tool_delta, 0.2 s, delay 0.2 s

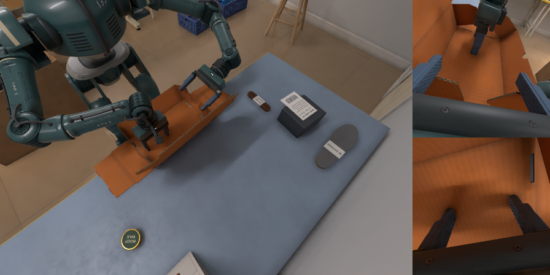R -191 681 361, 1 100 -1, -71 0 -70, 80. L -55 602 499, -70 32 -63, -69 -9 72, 110. Base. Camera 1476, -1 88 48, 100 1 0

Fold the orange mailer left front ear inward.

R500501518499500500501 L485496506502494506476
